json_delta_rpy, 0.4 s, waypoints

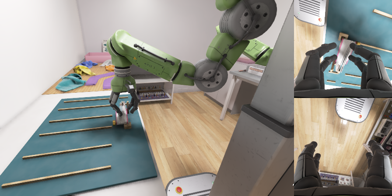R 332 -71 136, 0 0 -100, -28 96 0, 126, tips 18 -74 147, 18 74 147, -18 74 147, -18 -74 147. L 167 443 82, 0 0 -100, -26 97 0, 32, tips 19 24 146, 18 -24 146, -18 -23 146, -18 23 146. Base. Camera -317 451 370, 88 -18 -44, -19 -98 2

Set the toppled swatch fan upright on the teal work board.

{"right": {"position": {"x": 0.1, "y": 0.2, "z": -0.1}}, "left": {"position": {"x": -10.5, "y": 11.1, "z": 0.0}, "rotation": {"roll": 0.1, "pitch": 0.0, "yaw": 50.5}, "grip": 0.26, "thumb": {"thumb_x": 0.0, "thumb_y": 0.0, "thumb_z": 0.1}, "index": {"index_x": 0.0, "index_y": -0.5, "index_z": 0.0}, "middle": {"middle_x": 0.0, "middle_y": 0.5, "middle_z": 0.0}, "ring": {"ring_x": 0.0, "ring_y": -0.4, "ring_z": 0.0}}, "base": {"forward": -0.2, "left": 0.0, "turn_left": 0.0}}
